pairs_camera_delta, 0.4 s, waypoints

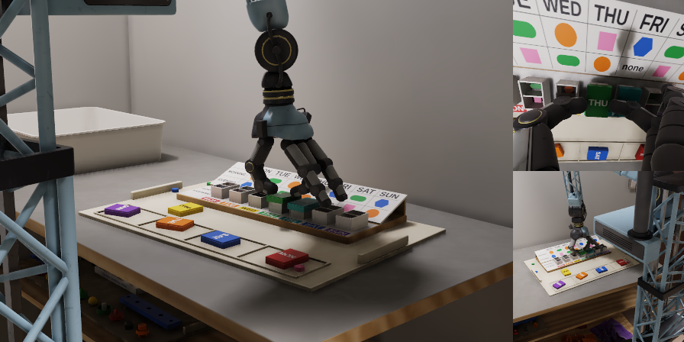R 54 46 1395, 6 98 17, 78 6 -63, 33, tips 0 -30 158, 30 110 168, 0 27 160, -30 114 166. Camera 1199, 0 -98 -22

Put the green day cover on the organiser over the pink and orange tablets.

position x=+0 y=+0 z=+0 rotation rx=-0.1 ry=+0.6 rz=+0.5 grip=+3 thumb thumb_x=+0 thumb_y=-1 thumb_z=+0 index index_x=+0 index_y=+0 index_z=+0 middle middle_x=+0 middle_y=+1 middle_z=+0 ring ring_x=+0 ring_y=+0 ring_z=+0
